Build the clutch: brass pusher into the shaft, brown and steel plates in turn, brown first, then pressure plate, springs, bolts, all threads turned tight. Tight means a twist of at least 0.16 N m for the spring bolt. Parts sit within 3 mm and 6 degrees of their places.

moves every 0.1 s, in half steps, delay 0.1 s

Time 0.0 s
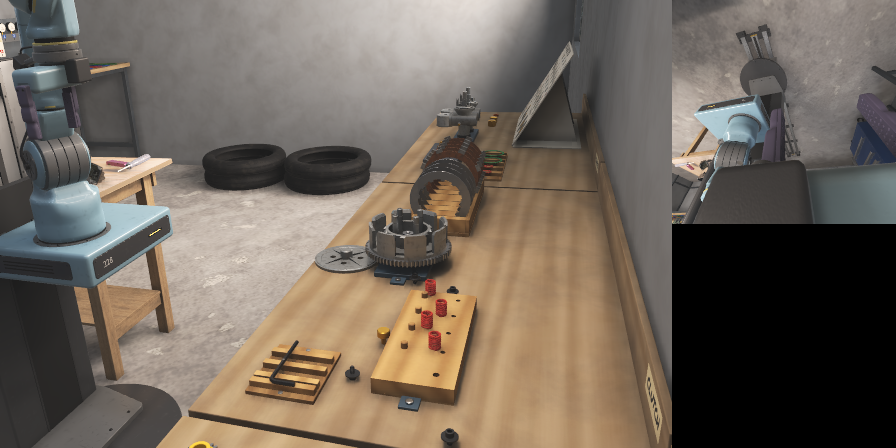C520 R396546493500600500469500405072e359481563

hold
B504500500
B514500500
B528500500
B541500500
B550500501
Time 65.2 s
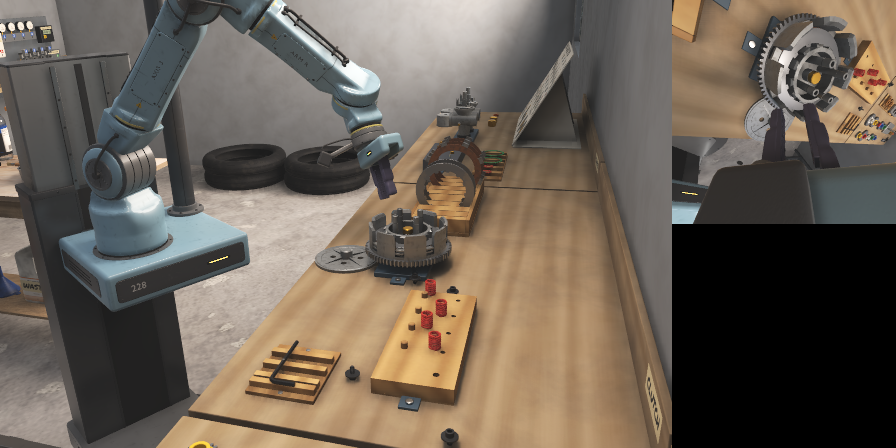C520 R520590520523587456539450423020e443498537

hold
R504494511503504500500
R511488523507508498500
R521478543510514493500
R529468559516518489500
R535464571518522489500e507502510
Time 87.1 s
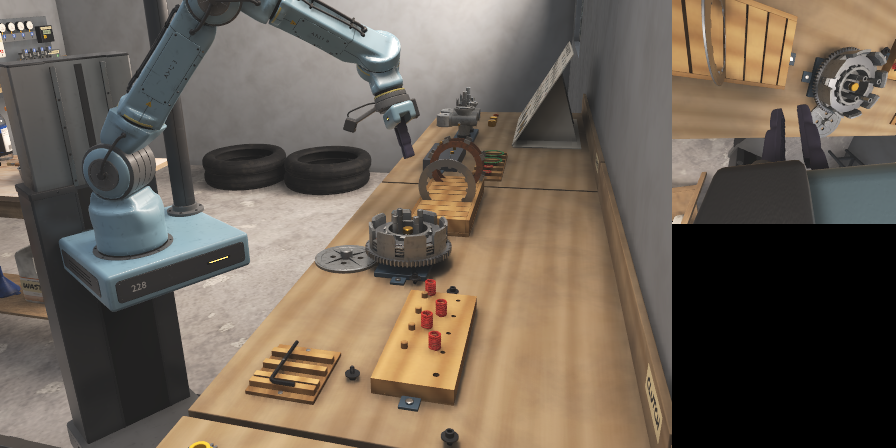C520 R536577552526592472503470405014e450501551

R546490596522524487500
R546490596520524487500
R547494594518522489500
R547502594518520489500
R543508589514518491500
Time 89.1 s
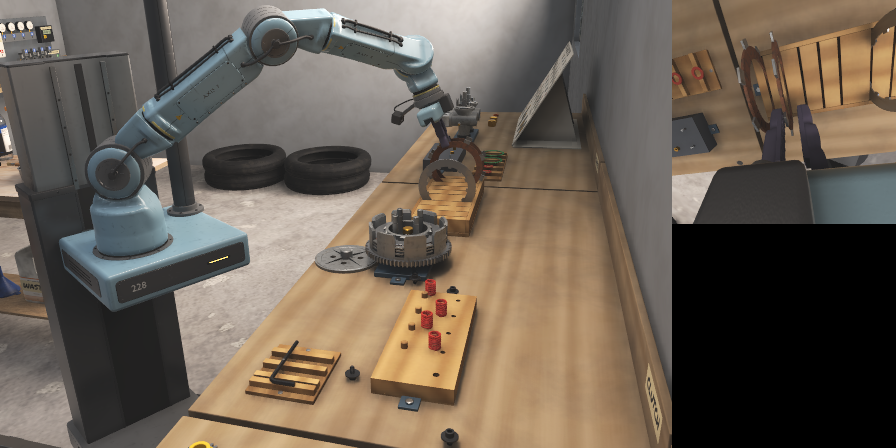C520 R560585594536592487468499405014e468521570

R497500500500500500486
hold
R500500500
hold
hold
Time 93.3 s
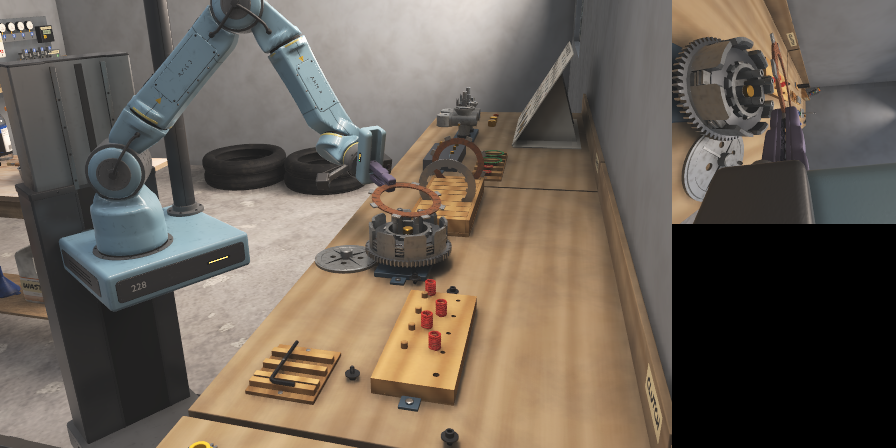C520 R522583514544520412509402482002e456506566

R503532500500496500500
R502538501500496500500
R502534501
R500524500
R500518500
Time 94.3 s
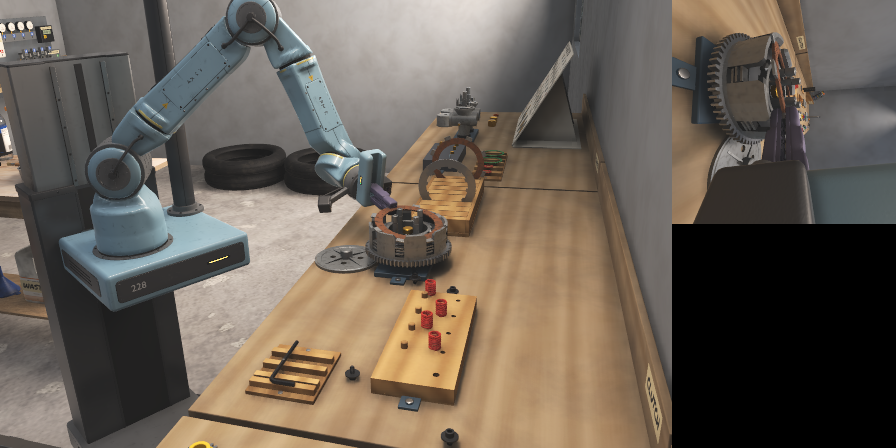C520 R523593514547520414509402482003e462512566

R500500497500500500508
hold
hold
R497500508
R490500520
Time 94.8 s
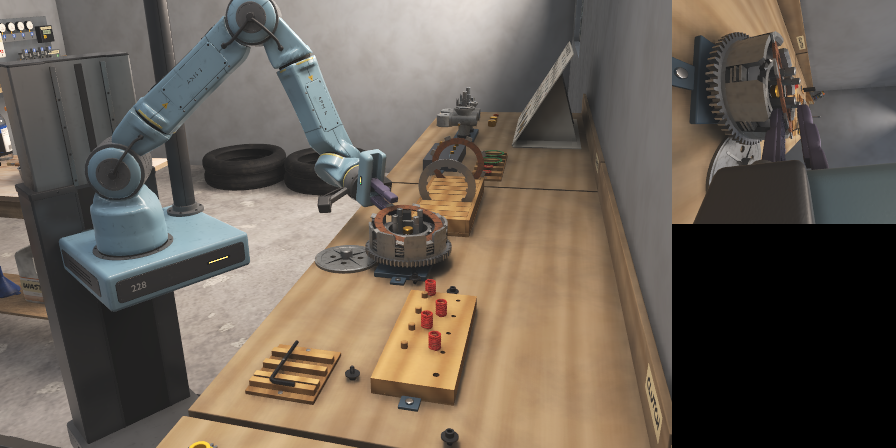C520 R523593514547520414509402482014e462512566

R488498523506500502506
R492498514517502507500
R497496508527502515500
R499494504530500517500
R500494503533500517500
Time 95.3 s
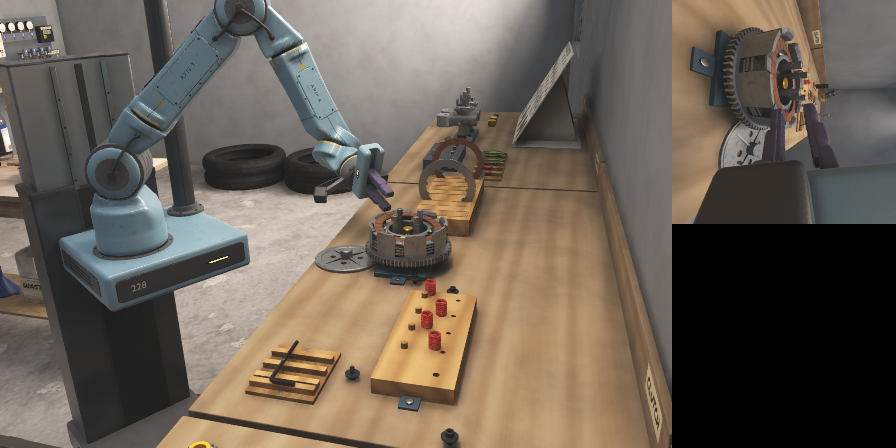C520 R521593518544538419518408466020e455505562

R499496502534502518500
R499494502534502518500
R499494502533500517500
R499494502533500517500
R499494502533502517500
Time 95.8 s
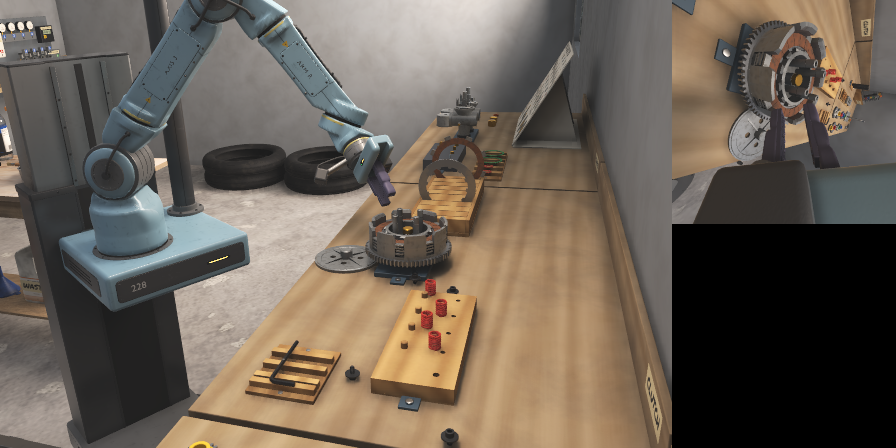C520 R520591519534568435531427439020e447498552

R499494504531502518500
R499494504530500517500
R498494503526500512500
R499496502518500509500
R499498502511500506500
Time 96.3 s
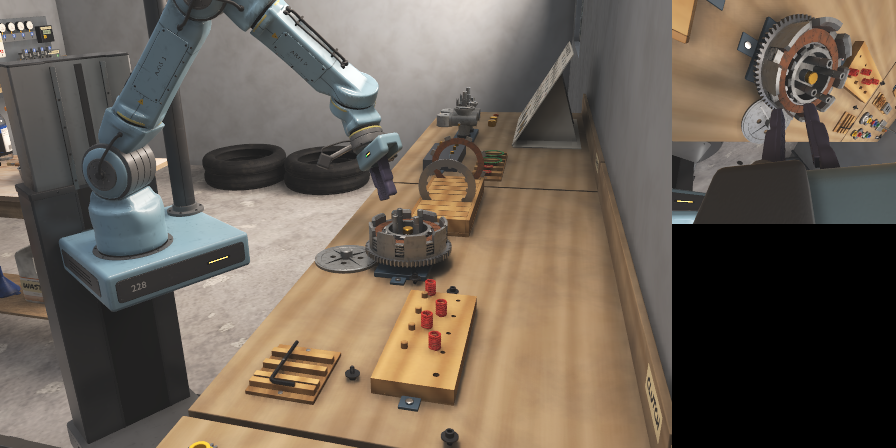C520 R520590520523586454539448423020e444497543

hold
R500500500
hold
hold
R504494505501504498500
R509488514506510495500
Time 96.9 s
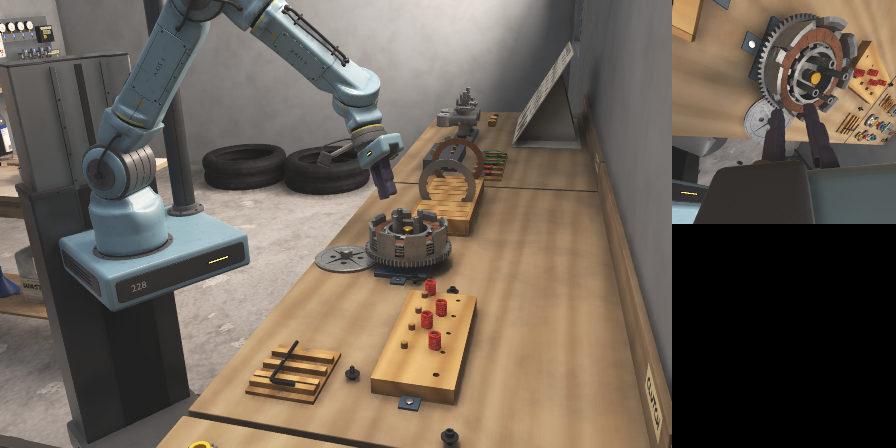C520 R520589520523587456538450422020e444497542

R516478529513516492500
R521470538517520490500
R528466546520524487500
R530468550522526487494
R531472553523528485500
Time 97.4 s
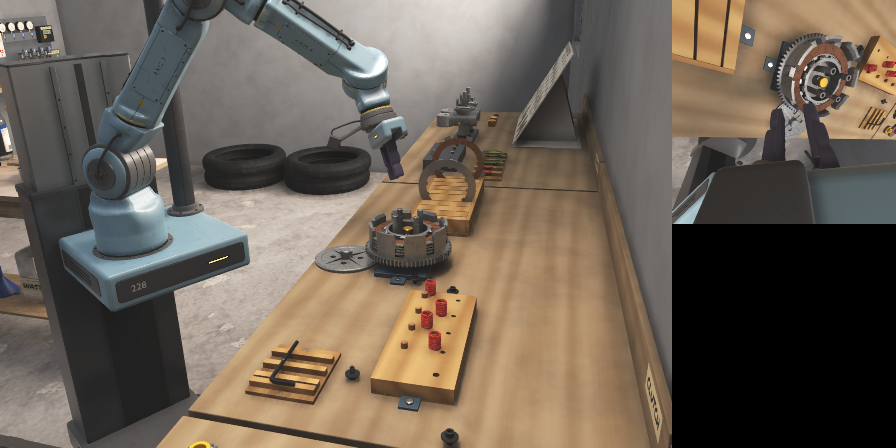C520 R527582531524591466516462409018e443497543

R531478555523528485500
R534484558522526487500
R536486559522526487500
R538488560522526487500
R536492562522526487500
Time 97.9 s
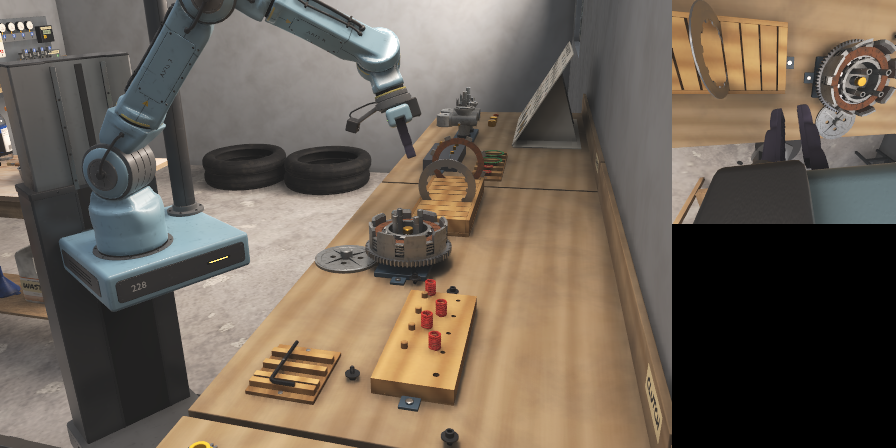C520 R536577547530593479488482402014e447499547

R540500567522524487500
R543506569520522487500
R536510556514518491500
R521508535509510494500
R508502516504504498500
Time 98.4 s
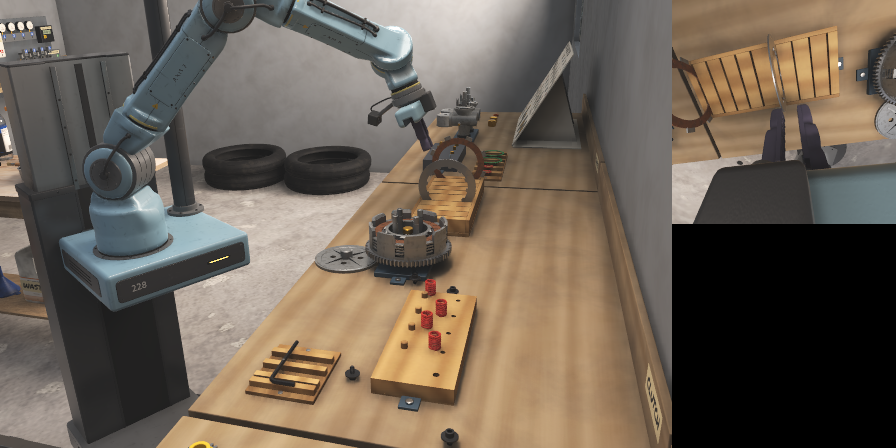C520 R546578562536593487469499405014e453503552

R504500505
hold
hold
hold
hold
R503510500
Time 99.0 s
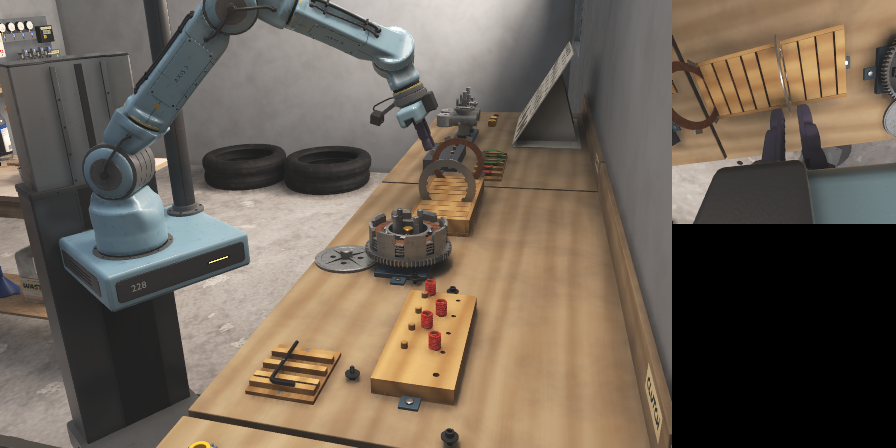C520 R546578563536593488469499405014e454504552

R507520498
R511532496
R512536494
R512530494
R508520496
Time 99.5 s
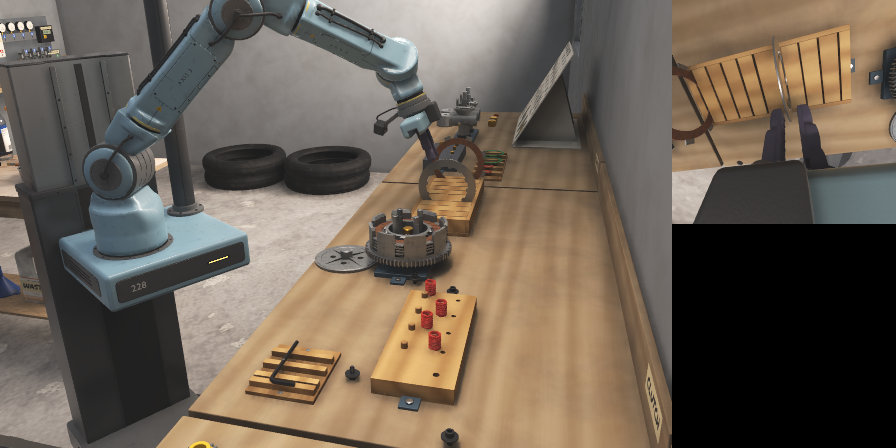C520 R549585562536593488469499405014e458508552

R504510498
hold
hold
R500500500501500498486
hold
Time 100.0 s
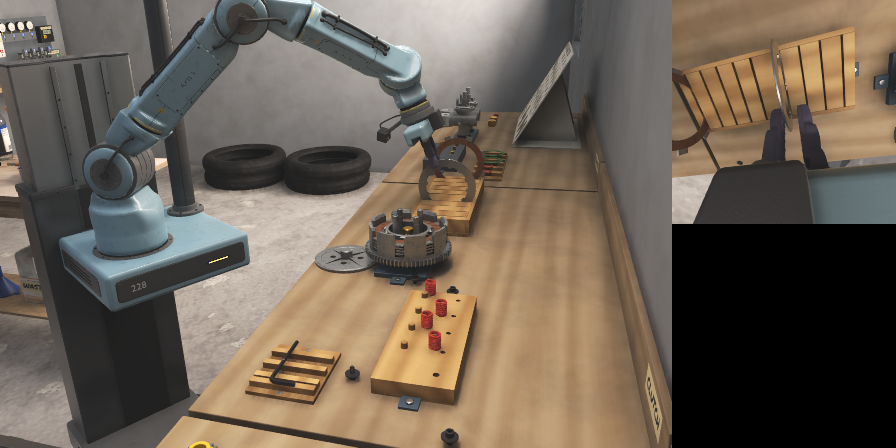C520 R549587561536592488469500405012e458508552

hold
hold
hold
hold
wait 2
R500484500
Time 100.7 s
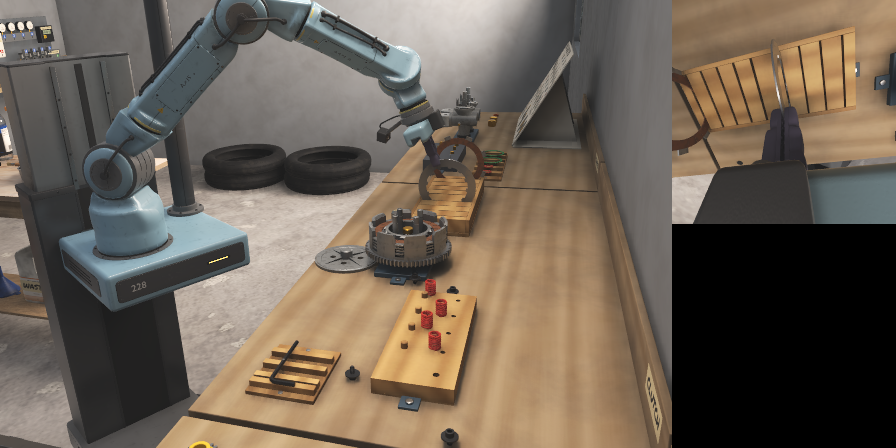C520 R549587561536592488469500405001e458508552

R498468499
R498442496497500500500
R496428492492498501500
R488446479480494503500
R481476466472492504500
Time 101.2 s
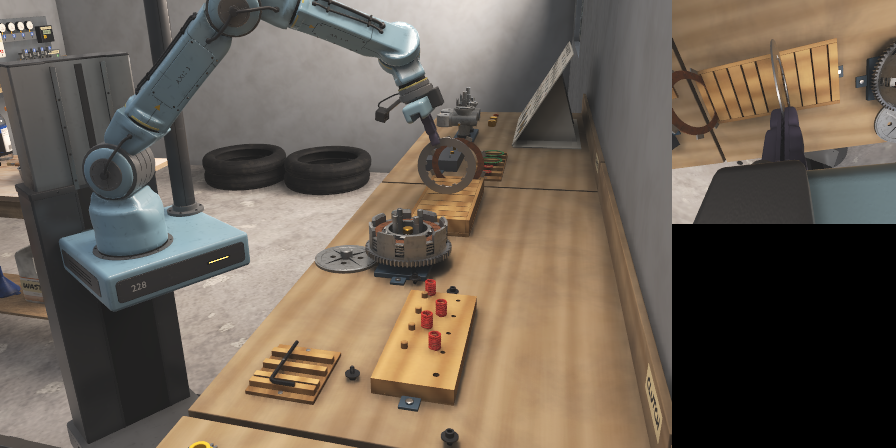C520 R548573559535592482471493405001e454504553

R478490459466492505500
R476490458464490505500
R476490458464490505500
R476490458465490507500
R477490461465490507500
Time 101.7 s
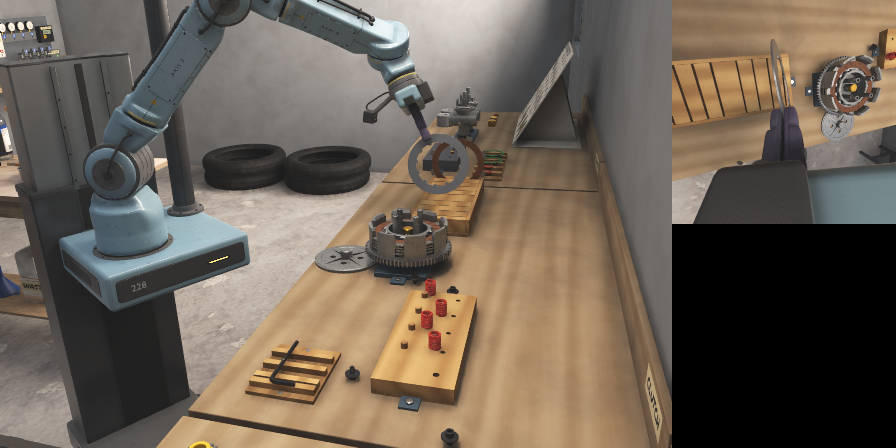C520 R541571547533583456481461410001e449500558

R477492461465490504500
R478494459465490504500e487492510
R476496458465492507500
R476498458465492507500
R479498462465490504500
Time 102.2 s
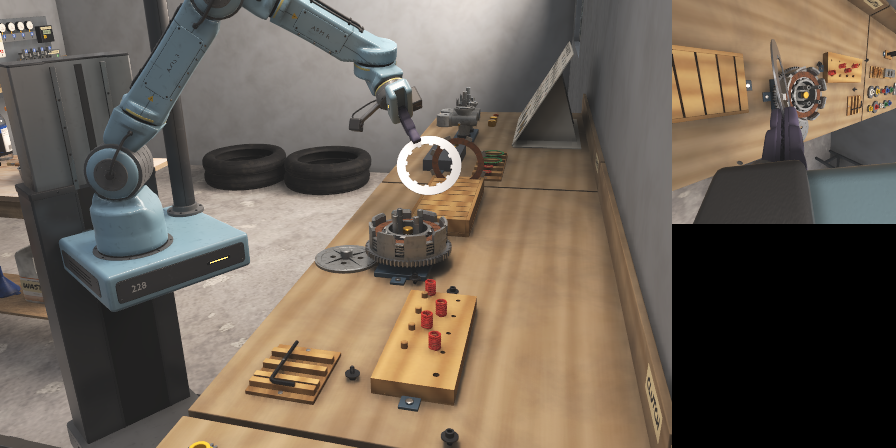C520 R535569536534567434491432427001e446498562

R479502462465490504500
R479506462465490507500
R477510461465490507500
R475518459466490505500
R475528459465492504500
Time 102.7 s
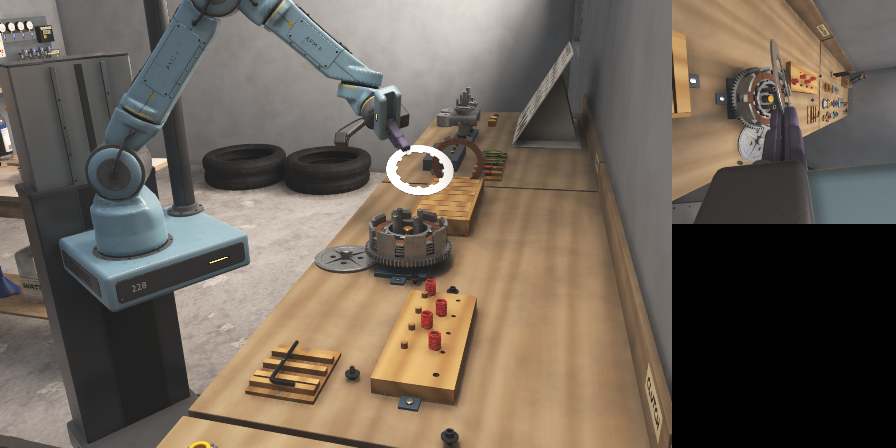C520 R529571525539544419501412452001e446498566

R476536458464492505500
R479540462466492505500
R477540463471492506500
R485532474478492503500
R490520483486496502500
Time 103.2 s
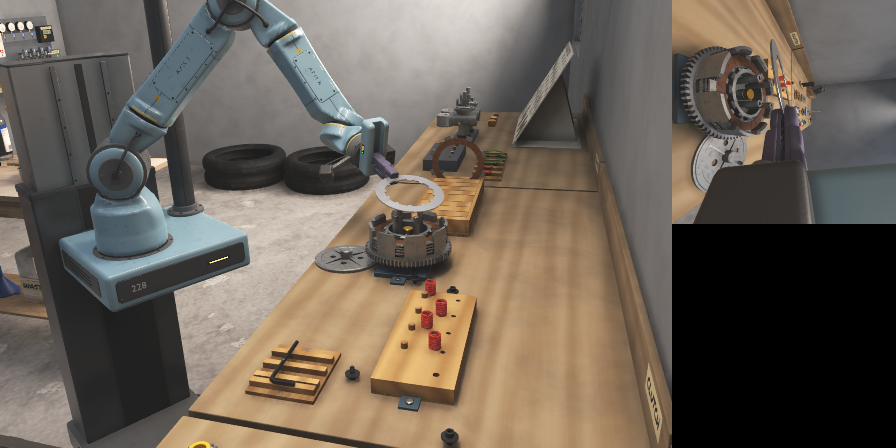C520 R523581515544521413508402480001e454505570

hold
R498502499
hold
hold
R501508498498500499500
R501520498
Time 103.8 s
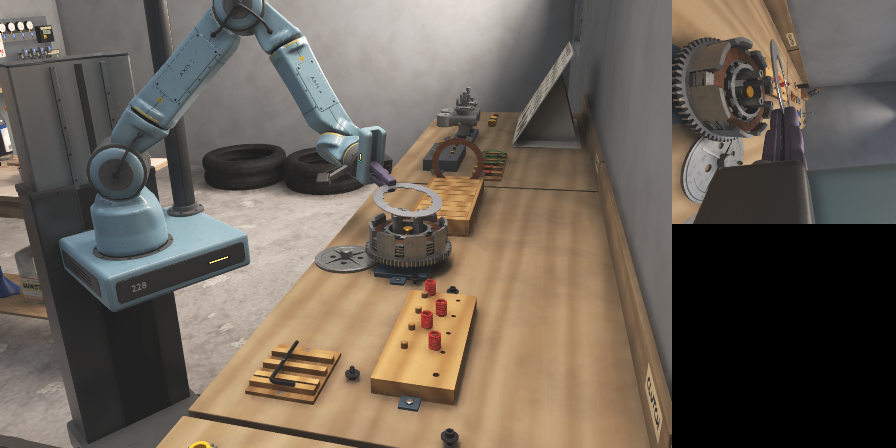C520 R523583514544519412508402482001e456507571

R501532498
R501538498500498500500
R501534498
R501524498
R500518500
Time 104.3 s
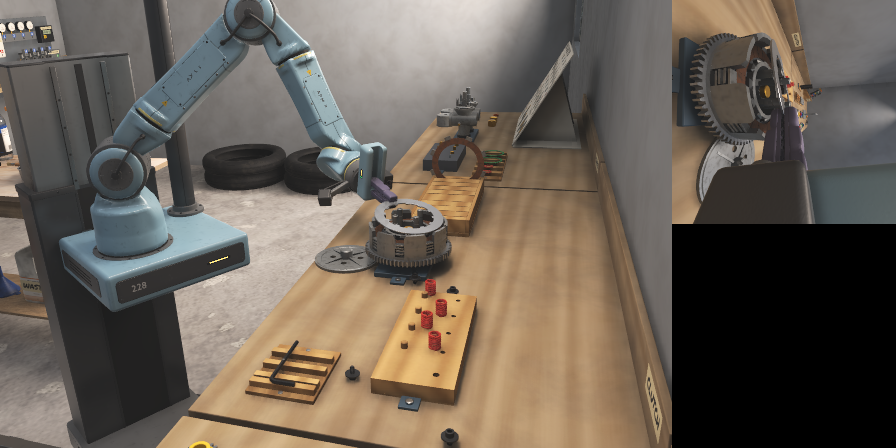C520 R523591513545519413508402483001e461512571

R500516500
R501510498
hold
hold
R501502498
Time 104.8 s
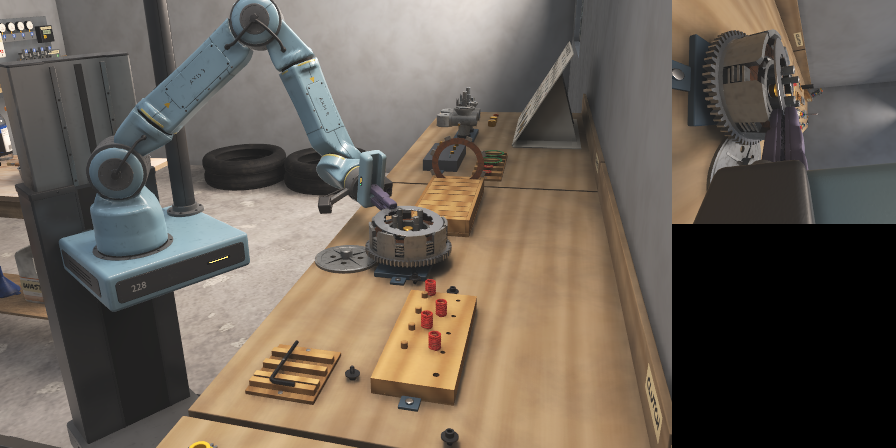C520 R523593514545518412508402484002e463514571

R500502500
hold
hold
hold
hold
R500500500500500500510
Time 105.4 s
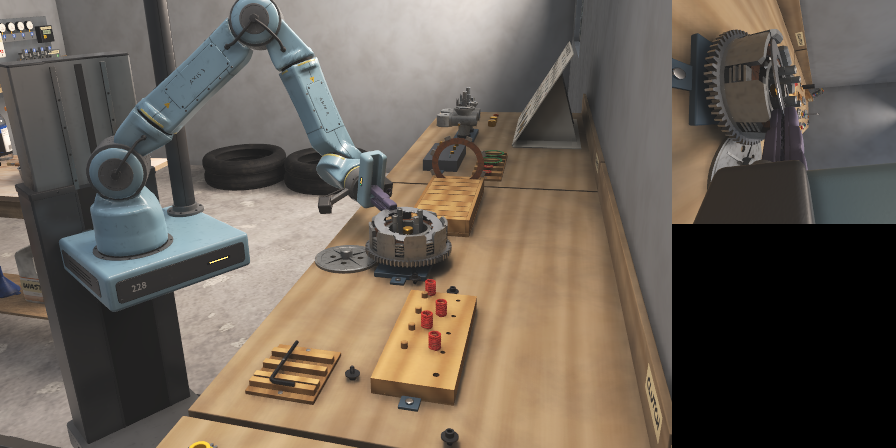C520 R523594514545519413508402483001e463514571

R500500500500500500508
hold
hold
R499500502500500500506
R493498512
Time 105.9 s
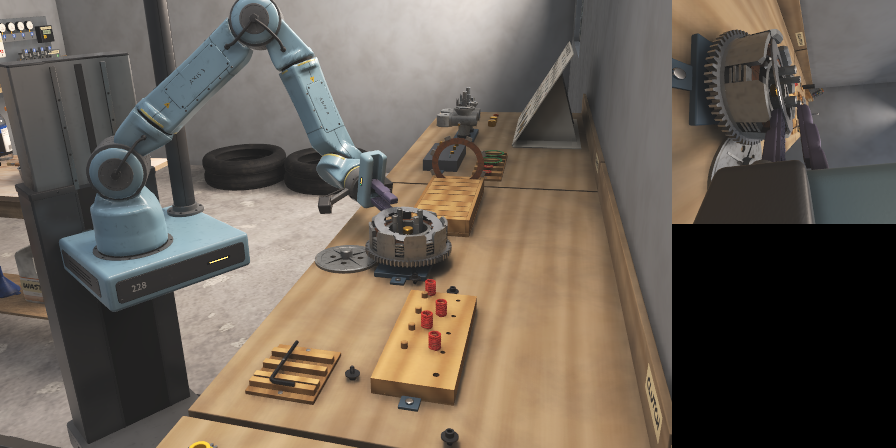C520 R523594514545519413508402483015e463514571

R490498520503500502500
R493498517514500508500
R495496506523500512500
R499494502529500514500
R500496503533500517500
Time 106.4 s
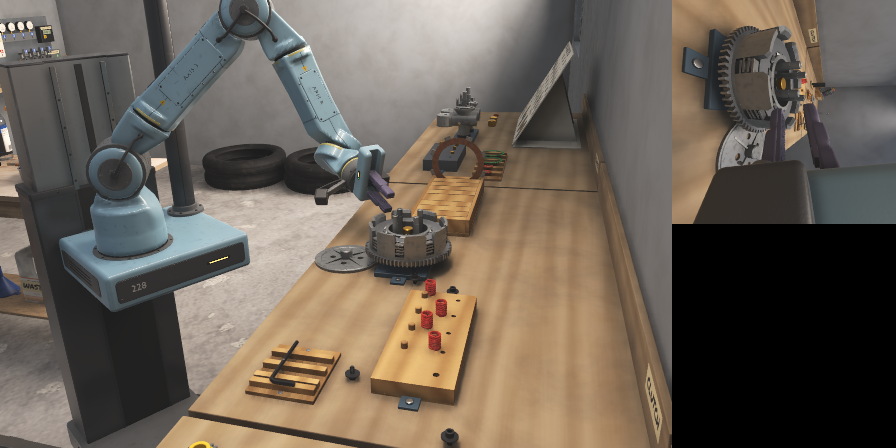C520 R521593517543536417516407468020e456507567

R498496503533500517500
R498494503533500517500
R499494504533500517500
R499494504533500517500
R498494506533500517500
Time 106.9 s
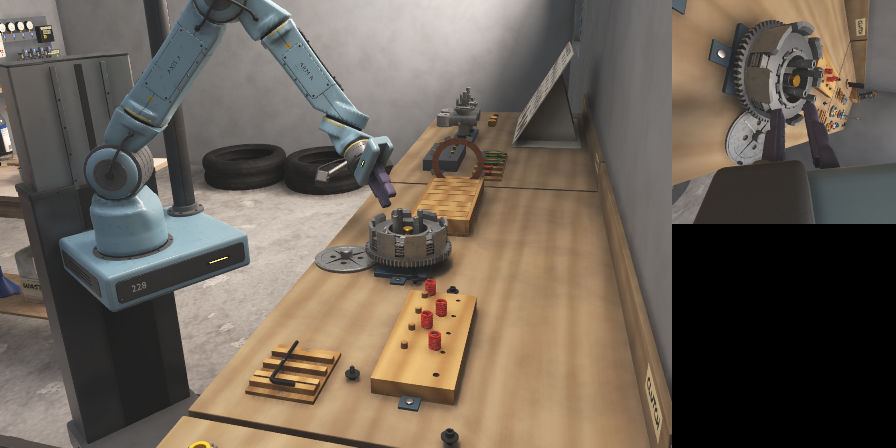C520 R521592518534566433530424442020e448499557

R498492506533500517500
R498492506531500515500
R498494503529500514500
R498496503522500511500
R500498503512500507500
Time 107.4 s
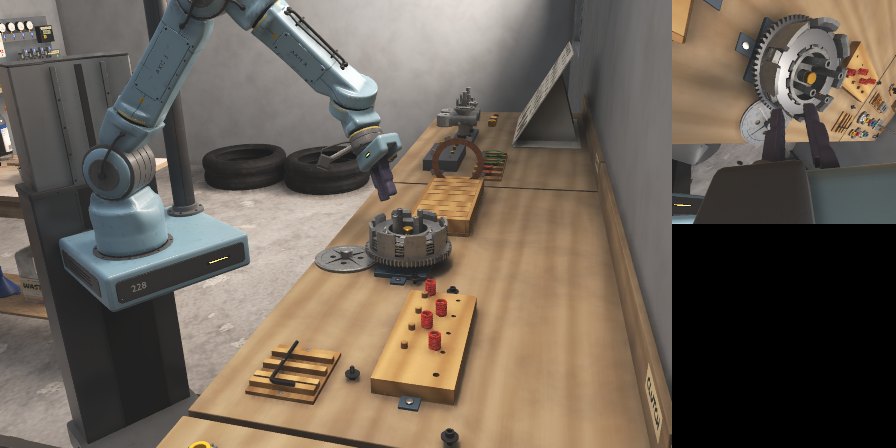C520 R520590519524585453538447424020e444497546

R500498503506500502500
R499500502
hold
hold
R504496511503504500500
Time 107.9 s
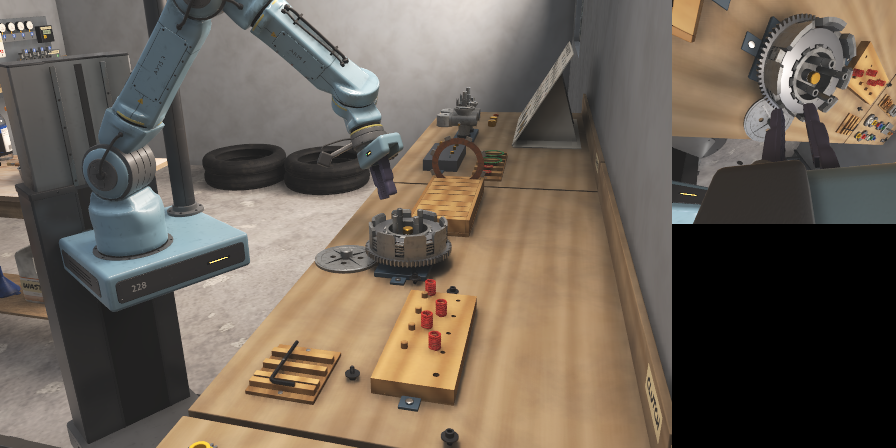C520 R520590520523586455539450423020e444497545

R512490524506508499500
R521480545509512494500
R530470564514516491500
R536464579518520489500
R540464587518524489494
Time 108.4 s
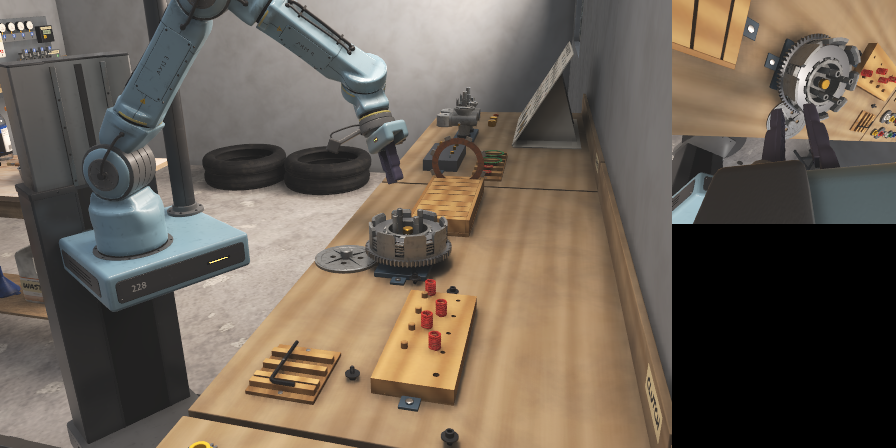C520 R527583534524590462525457413020e445497548

R541470590518524489500
R542474591520522487500
R542480588518522489500
R542486591518522489500
R543488594520522487500
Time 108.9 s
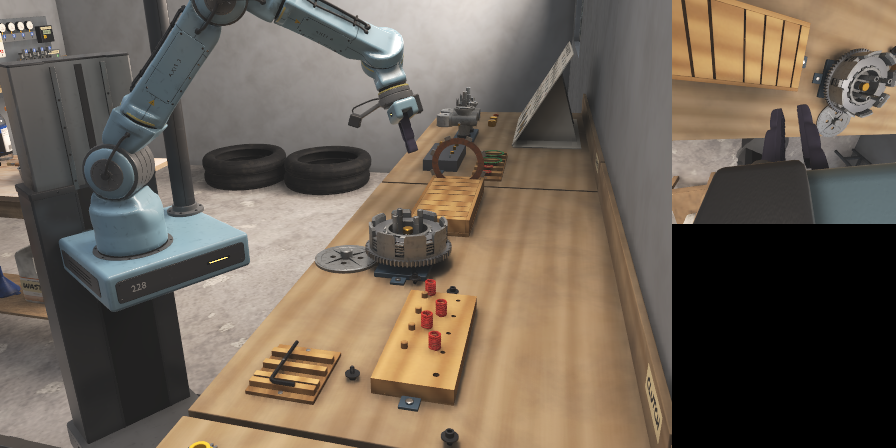C520 R538577559527592473501471404014e451501557

R544490592521522488500
R544492592520522490500
R544494592518522489500
R542498591516518489500
R544504592514516491500
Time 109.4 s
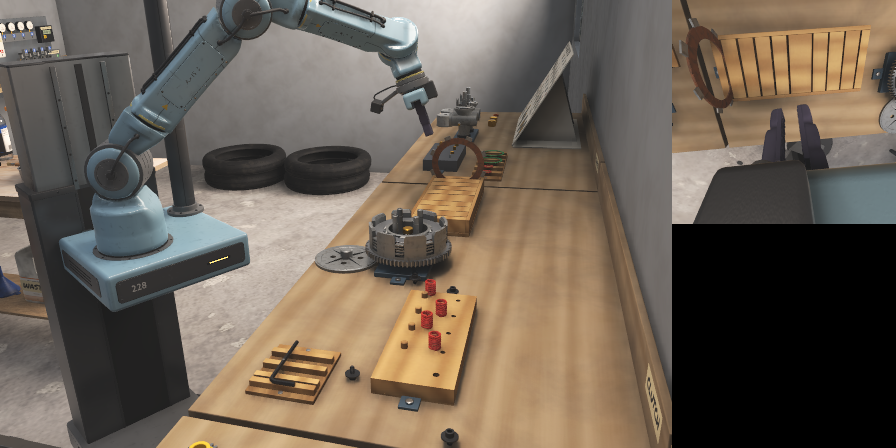C520 R550575584532593483479490403014e459509567

R541508585513514492500
R536508576510512493500
R526506556506508495500
R517504535504504498500
R509502514501502498500
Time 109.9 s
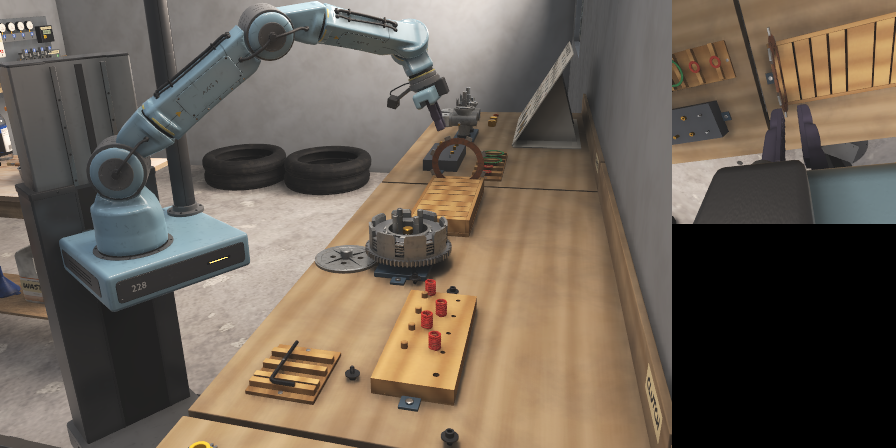C520 R559576602535593488469499405014e466520578

hold
hold
R498498499
hold
hold
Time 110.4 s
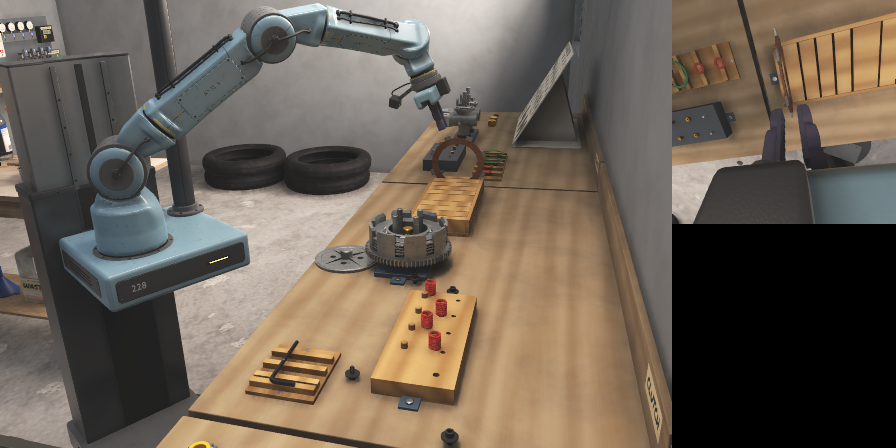C520 R559576603536592487469499405014e466520578

R504510498
R508520496
R512530494
R512536494501500498500
R512530494
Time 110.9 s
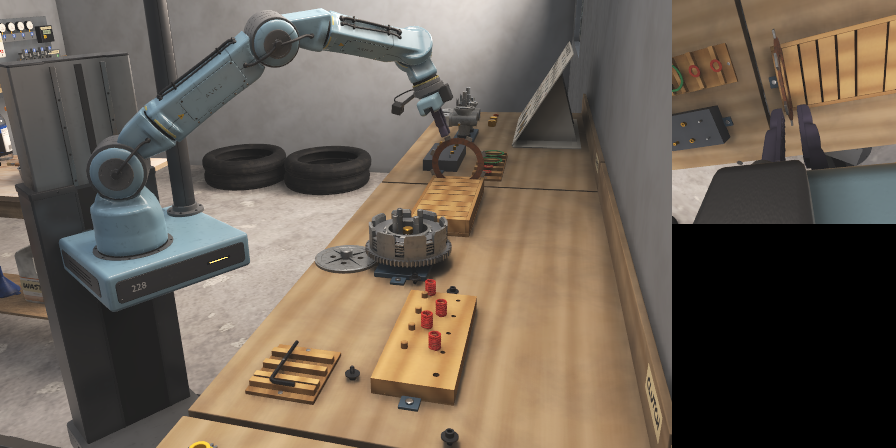C520 R561583602536592488469499405014e469523578

R506520495
R504510498
hold
hold
R498498499500500500486
